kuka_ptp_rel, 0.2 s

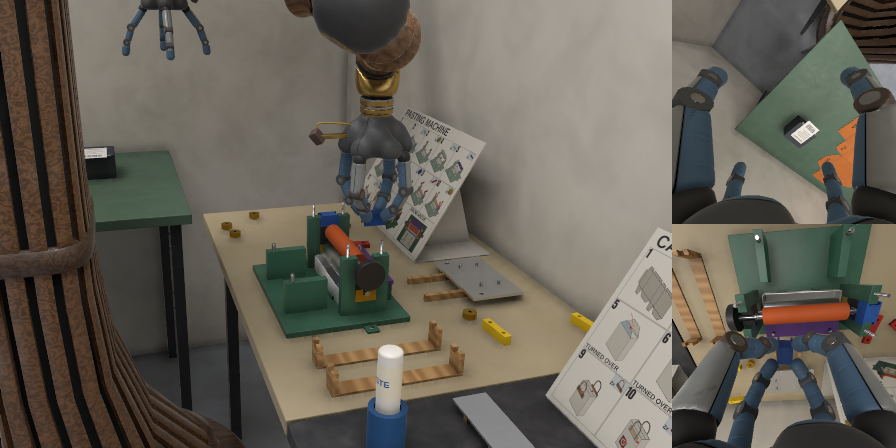R joints 61 73 -117 124 59 -79 29, 493 -226 187, 1 0 -100, 75 66 1, 31, tips 0 -25 179, 28 2 178, 2 26 178, -26 -1 178. L joints 14 93 100 130 -86 -80 -54, 204 660 383, 0 0 -100, 0 -100 0, 195, tips 0 110 179, 110 0 179, 0 -110 179, -110 0 179. Torso joints 544. Base. Camera 51 -1338 605, 30 89 -35, 95 -31 2

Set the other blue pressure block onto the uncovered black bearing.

R: PTP_REL {A1 5.19, A2 2.59, A3 -1.25, A4 3.44, A5 0.47, A6 0.94, A7 -3.86}
R: GRIP(16.3)
